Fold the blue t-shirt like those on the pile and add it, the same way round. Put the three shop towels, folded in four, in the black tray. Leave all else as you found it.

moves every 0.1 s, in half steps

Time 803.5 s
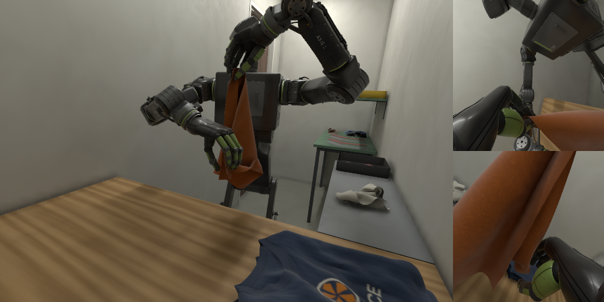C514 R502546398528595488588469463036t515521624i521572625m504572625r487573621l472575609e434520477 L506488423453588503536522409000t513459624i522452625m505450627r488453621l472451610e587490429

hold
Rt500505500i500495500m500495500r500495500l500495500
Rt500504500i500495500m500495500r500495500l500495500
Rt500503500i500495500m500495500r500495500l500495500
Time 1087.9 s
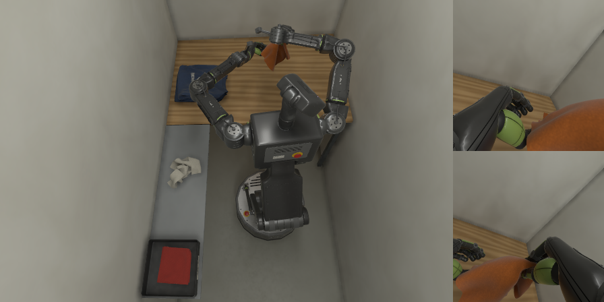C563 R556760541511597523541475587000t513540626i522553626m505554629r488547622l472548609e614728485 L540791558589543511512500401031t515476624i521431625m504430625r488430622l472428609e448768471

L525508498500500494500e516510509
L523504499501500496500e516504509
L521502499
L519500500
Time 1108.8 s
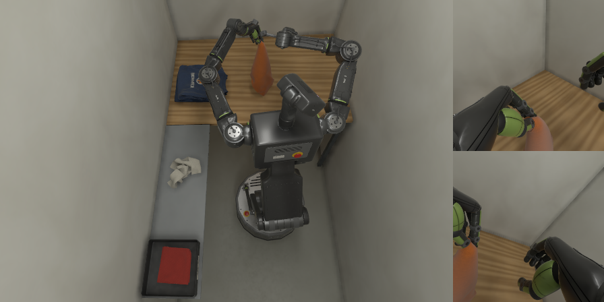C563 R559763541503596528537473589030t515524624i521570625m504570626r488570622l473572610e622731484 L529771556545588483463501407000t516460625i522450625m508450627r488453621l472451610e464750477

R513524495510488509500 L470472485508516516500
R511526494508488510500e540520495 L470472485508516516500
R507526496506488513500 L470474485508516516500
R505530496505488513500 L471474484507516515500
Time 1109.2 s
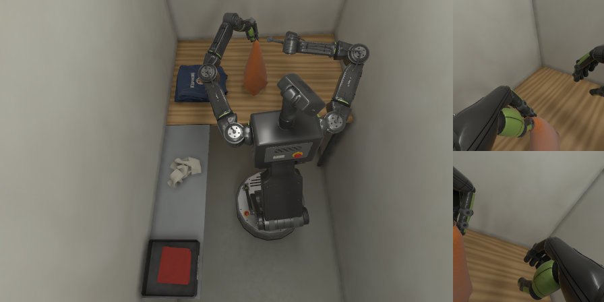C563 R561769541493594534531470590030t515524624i521570625m504570626r488570622l473572610e632736483 L523766554532593483452501412000t516460625i522450625m508450626r488453621l472451610e464746476

R501536496503486516500 L471476482506516513500
R498538494502486518500 L471474482506516511500
R497540491501486521500 L471474482507516508500
R494544487500486519500 L473476482507516508500
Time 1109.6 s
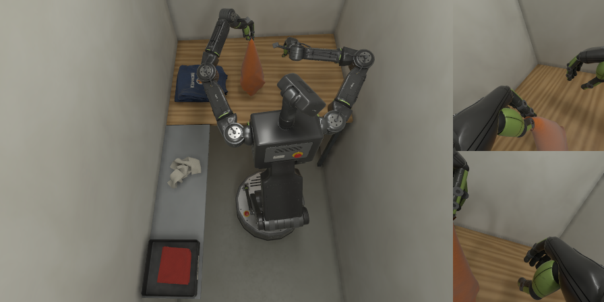C563 R560777540477592533526473593030t515524624i521570625m504570626r488570622l473572610e640744482 L516761551522596485442501419000t516460625i522450626m508450626r488453621l472451610e462743475

R491546486500486519500 L472476480508518510500e497482492
R491546486501484521500e532536487 L475478481508518510500
R492546488501486521500e532538487 L477480482507516508500
R492544488500486519500 L479482482505516509500
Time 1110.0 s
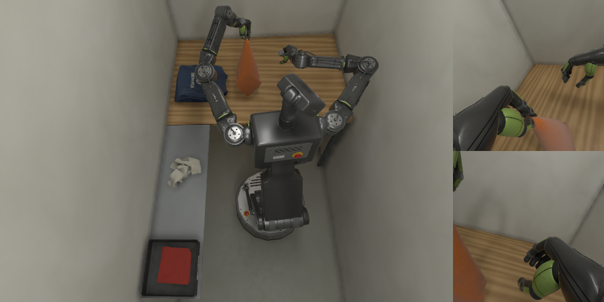C563 R557788537460587530519476595030t515524624i521570625m504570626r488570622l473572610e647753480 L510757548514598488432501427000t516460625i523450626m508450626r488453621l472451610e461740473

R490538489497484516500 L482484483505514509500
R489536491494482515500 L486488484504512507500
R489532491494482513500 L487488486505510503500
R489532491493480511500 L487490486505510503500
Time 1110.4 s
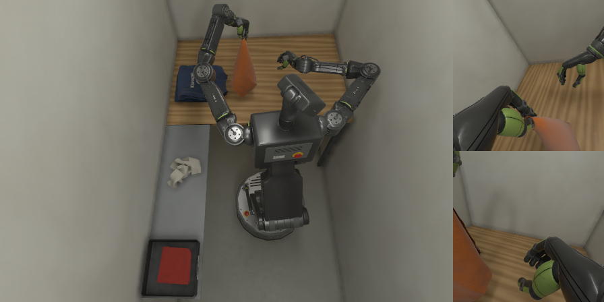C563 R555796535448583521509481598030t515524624i521570625m504570626r488570622l473572610e652760478 L507755545508599491426500433000t516460625i523450626m508450626r488453621l472451610e459739472

R487532492491480511500 L487490486503510503500
R487532494491480511500 L489490485503508503500
R485530494491480510500 L489490485503508503500
R485530492491480510500e502510499 L489490485503510503500
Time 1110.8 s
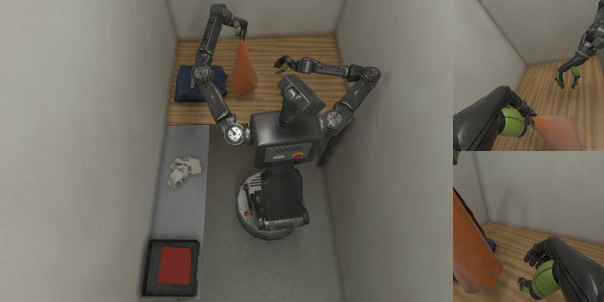C563 R552803533439579507495488599030t515524624i521570625m504570626r488570622l473572610e654764476 L504753543505600493421500438000t516460625i523450626m508450626r488453621l472451610e457739470

R482530491491480510500e495506504 L489490485504510501500
R483530493491480510500e497506503 L489492487504508501500
R483528493491480511500e490504508 L491494486503508503500
R480524492493480511500 L493494485503510503500
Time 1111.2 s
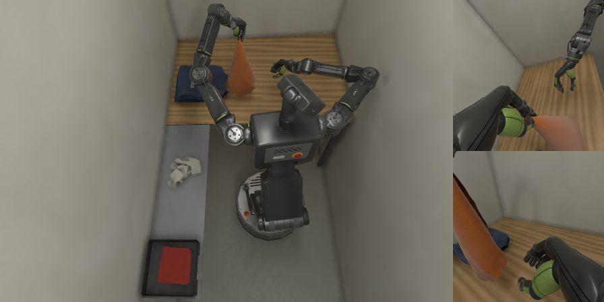C563 R548809532434575493483494598030t515524624i521570625m504570626r488570622l473572610e653766477 L502752541504600496418501443000t516460625i523450626m508450626r488453621l472451610e455739469

R480524492492480509500 L494494487503510503500
R480526492491480510500 L494496489503508503500
R481520494491482511500 L496494489503508503500
R481516494492484509500 L498496488503508503500
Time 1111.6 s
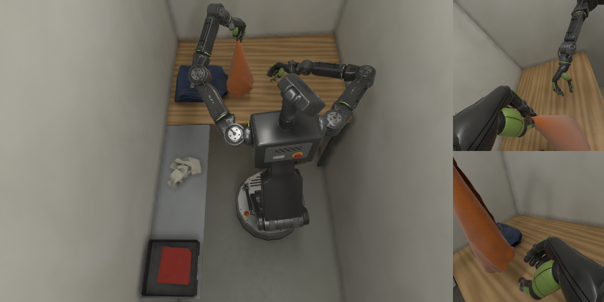C563 R543815530430568477467499594030t515524624i521570625m504570626r488570622l473572610e649766480 L501751539501600498414500449000t516460625i523450626m508450626r488453621l472451610e454738468

R485514494496486506500 L499498490503506501500
R489510493497488505500 L499498492503504501500
R494504494
hold
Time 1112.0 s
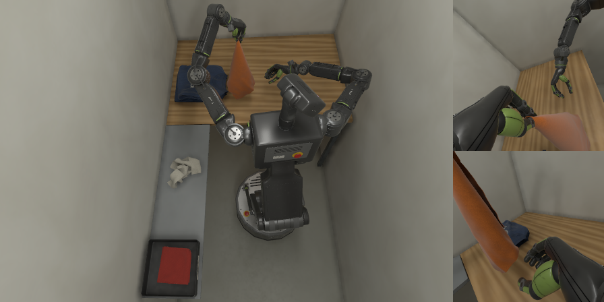C563 R541817529430565470460500592030t515524624i521570625m504570626r488570622l473572610e648772481 L500751538500600500412500452000t516460625i523450626m508450626r488453621l472451610e453739468

hold
hold
hold
hold
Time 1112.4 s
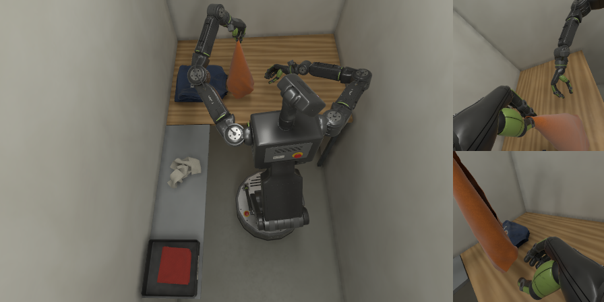C563 R541817529430565470460500592030t515524624i521570625m504570626r488570622l473572610e648772481 L500751537500600500412500452000t516460625i523450626m508450626r488453621l472451610e453739468

R499496498
hold
hold
R499498496
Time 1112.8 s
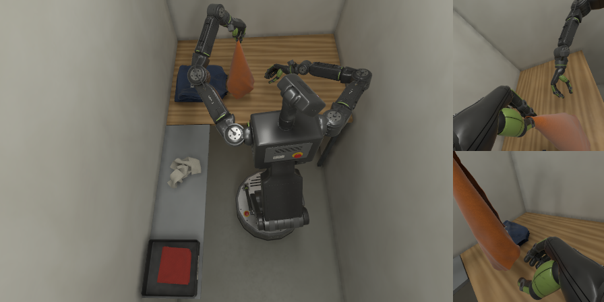C563 R541817529430565470460500592030t515524624i521570625m504570626r488570622l473572610e648772481 L500751538500600500412500452000t516460625i523450626m508450626r488453621l472451610e453739468

hold
hold
hold
hold
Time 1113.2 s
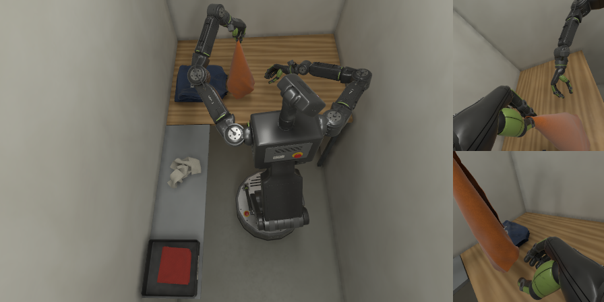C563 R541817529430565470460500592030t515524624i521570625m504570626r488570622l473572610e648772481 L500751538500600500412500452000t516460625i523450626m508450626r488453621l472451610e453739468

hold
hold
hold
hold
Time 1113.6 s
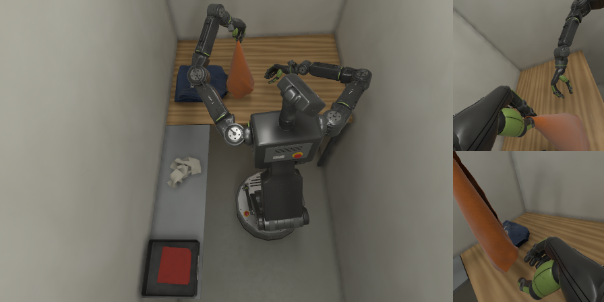C563 R541817529430565470460500592030t515524624i521570625m504570626r488570622l473572610e648772481 L500751538500600500412500452000t516460625i523450626m508450626r488453621l472451610e453739468

hold
hold
hold
hold
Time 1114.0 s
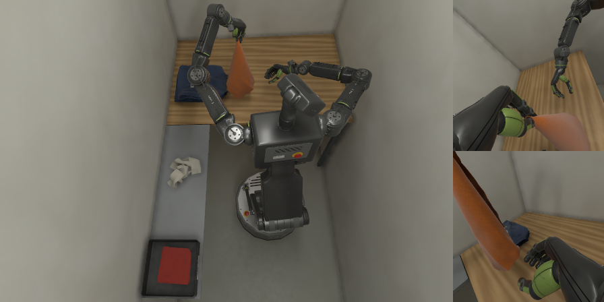C563 R541817529430565470460500592030t515524624i521570625m504570626r488570622l473572610e648772481 L500751538500600500412500452000t516460625i523450626m508450626r488453621l472451610e453739468

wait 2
L501498496500504500500
L500500494501510502500
L501502491501514502500
L503504490501518502500
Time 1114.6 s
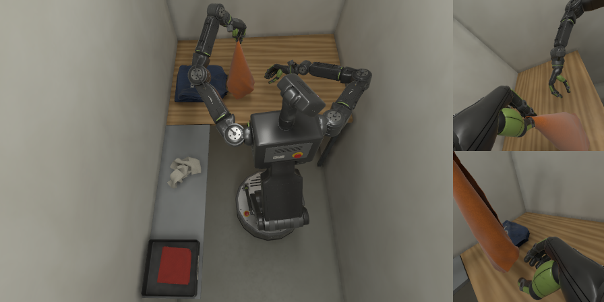C563 R541817529430565470460500592030t515524624i521570625m504570626r488570622l473572610e648772481 L501751537499600500410499457000t516460625i523450626m508450626r488453621l472451610e454739469

L504506488499520504500
L504506488499522504500
L504504488501524504500
L504504488501524504500e515496508
